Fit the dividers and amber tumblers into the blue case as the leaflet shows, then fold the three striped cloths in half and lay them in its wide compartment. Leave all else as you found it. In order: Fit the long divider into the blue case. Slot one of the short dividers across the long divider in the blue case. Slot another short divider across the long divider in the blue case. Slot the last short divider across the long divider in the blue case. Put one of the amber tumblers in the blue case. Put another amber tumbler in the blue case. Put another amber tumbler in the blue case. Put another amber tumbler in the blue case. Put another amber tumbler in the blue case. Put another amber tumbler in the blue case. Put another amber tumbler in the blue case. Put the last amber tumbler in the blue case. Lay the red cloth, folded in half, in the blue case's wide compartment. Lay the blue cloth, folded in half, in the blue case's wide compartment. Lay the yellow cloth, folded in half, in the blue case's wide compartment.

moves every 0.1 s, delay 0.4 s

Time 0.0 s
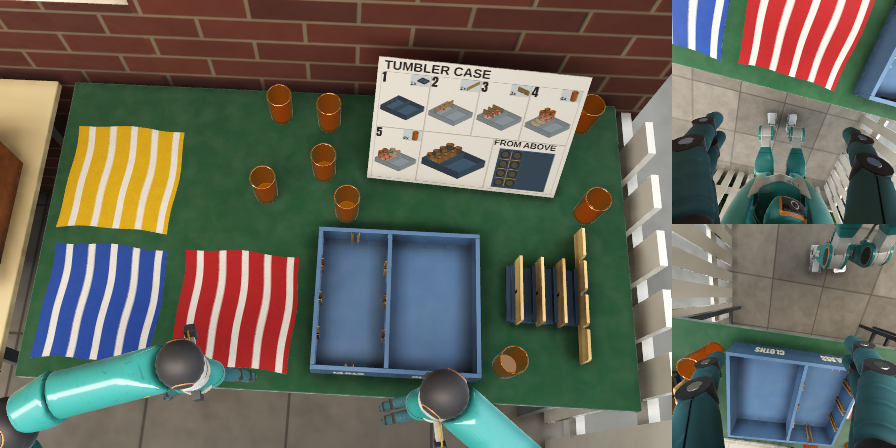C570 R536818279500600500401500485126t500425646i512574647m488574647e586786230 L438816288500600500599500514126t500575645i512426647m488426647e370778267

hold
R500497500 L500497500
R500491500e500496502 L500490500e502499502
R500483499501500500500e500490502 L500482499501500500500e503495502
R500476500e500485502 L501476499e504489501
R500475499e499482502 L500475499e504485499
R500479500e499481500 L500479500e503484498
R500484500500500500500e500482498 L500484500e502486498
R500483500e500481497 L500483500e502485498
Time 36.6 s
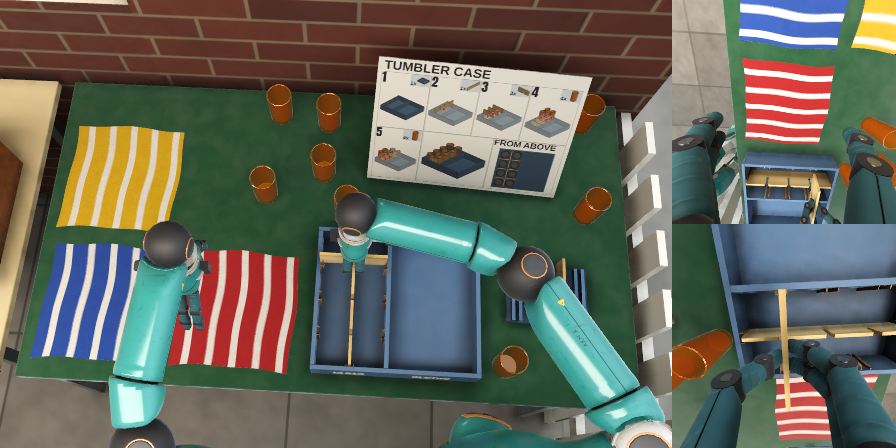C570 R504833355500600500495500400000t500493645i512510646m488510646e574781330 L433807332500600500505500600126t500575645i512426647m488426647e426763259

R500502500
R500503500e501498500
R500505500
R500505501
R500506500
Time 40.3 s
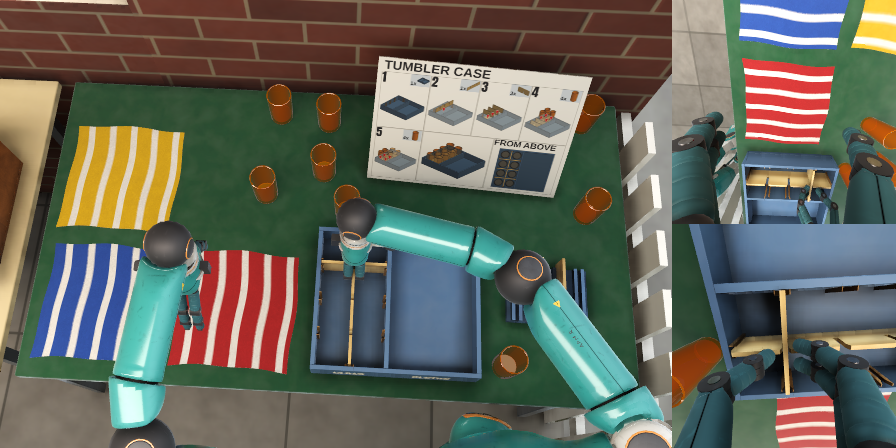C570 R505844356500600499494499400020t500481645i512518646m488518647e574786330 L433807332500600500505500600126t500575645i512426647m488426647e426763259

R512472496500506501500
R523472493500511500500
R531479491500515500500
R534487490500517500500
R534494490500517499500e537497511
R533498491499517499500
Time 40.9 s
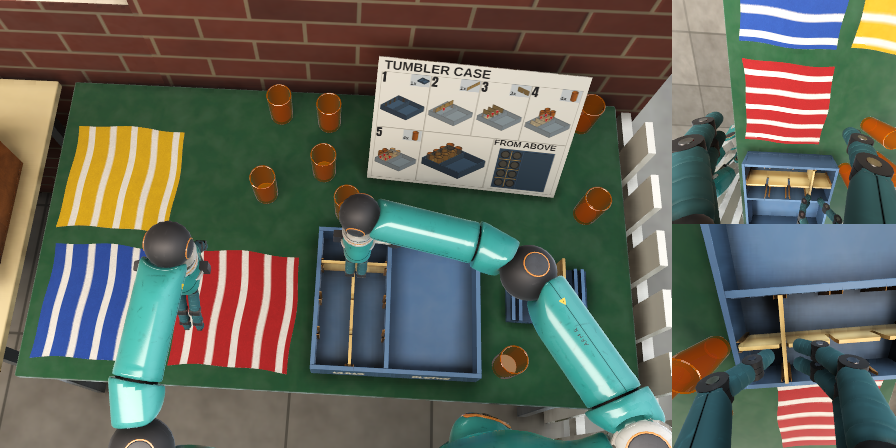C570 R508834355499600499488499401020t500481645i512518646m488518647e581781334 L432807332500600500505500600126t500575645i512426647m488426647e426763259

R533499492499517500500
R533500492499517500500
R533500492499518499500
R533500493499518499500
R533500493500517500500
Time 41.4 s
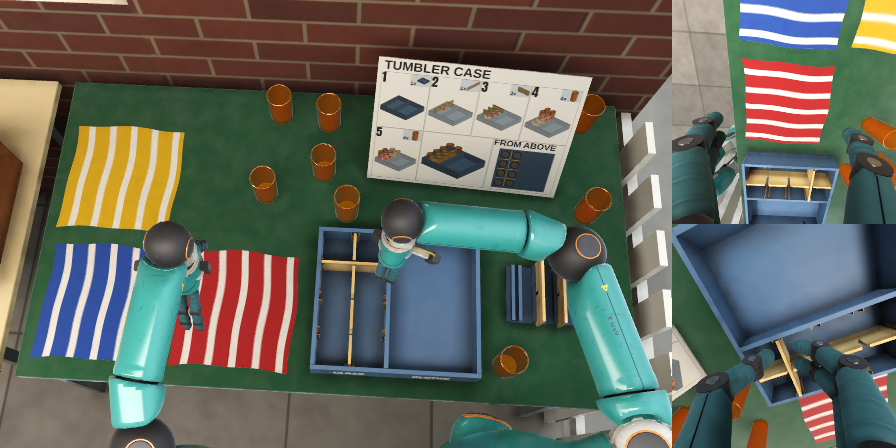C570 R526829350499600500458500409020t500481645i512518646m488518647e602781340 L433807332500600500505500600126t500575645i512426647m488426647e426763259

R533501492500517500500
R533501492499517499500
R533500493499517499500
R533500493499517500500e532495494
R533500492499517500500
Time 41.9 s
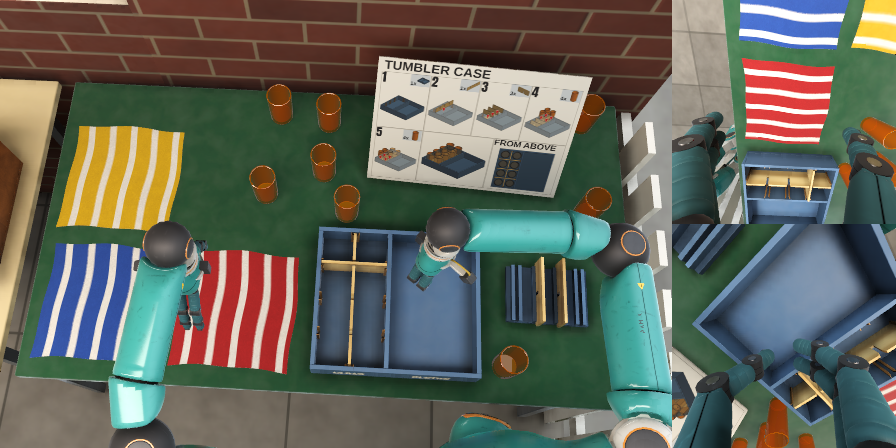C570 R547829345499600501428500431020t500481645i512518646m488518647e621782341 L433807332500600500505500600126t500575645i512426647m488426647e426763259

R533500492499517499500
R533500493500517499500
R533501492500518500500
R532500492499518500500
R532500493499517499500
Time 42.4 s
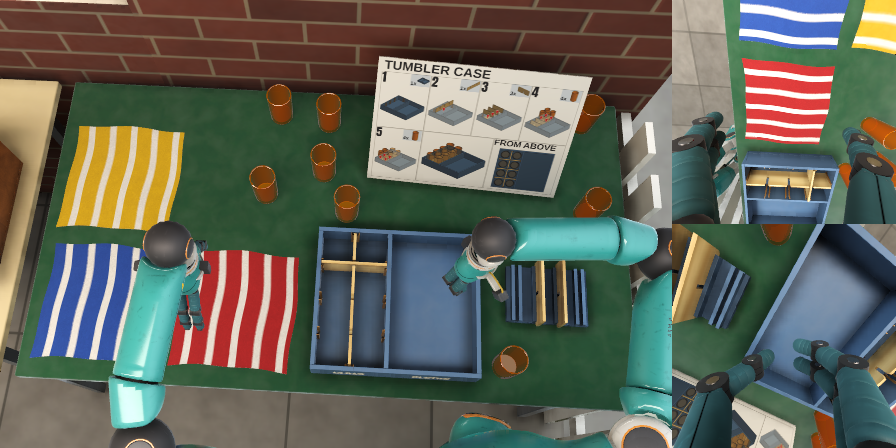C570 R563829342499600500411499455020t500481645i512518646m488518647e639780337 L433807332500600500505500600126t500575645i512426647m488426647e426763259

R533500493500517499500
R535502492500517500500
R536506492499515500500
R533512494499510500500
R529517496
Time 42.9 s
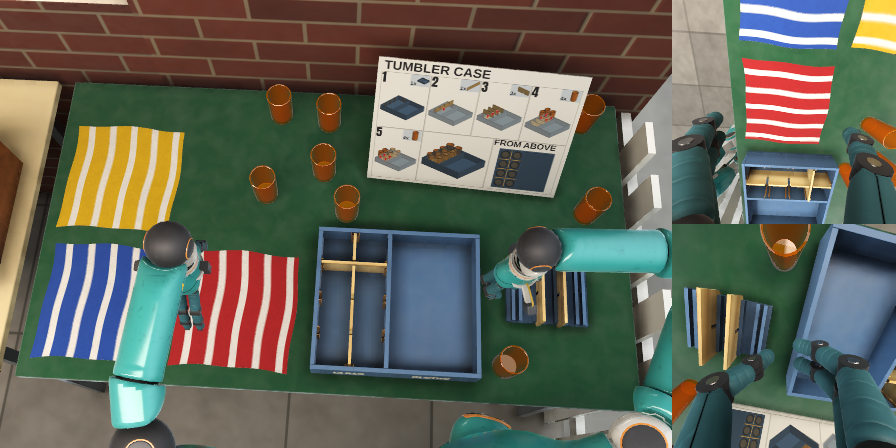C570 R581829338500600500401500487020t500481645i512518646m488518647e657778328 L433807332500600500505500600126t500575645i512426647m488426647e426763259

R522517498500501500500
R515512498
R508506499
hold
hold
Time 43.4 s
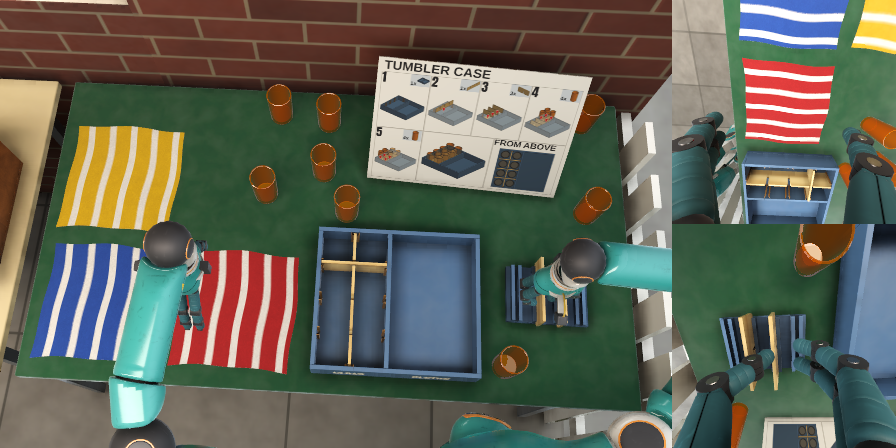C570 R600836334499600500400499506020t500481645i512518646m488518647e673776316 L433807332500600500505500600126t500575645i512426647m488426647e426763259

hold
R499504500t500502500i500499500m500498500
R499507500t500505499i500496499m500495499
R499511499t500501500i500499500m500498500
R500513499m500501500
R500514500
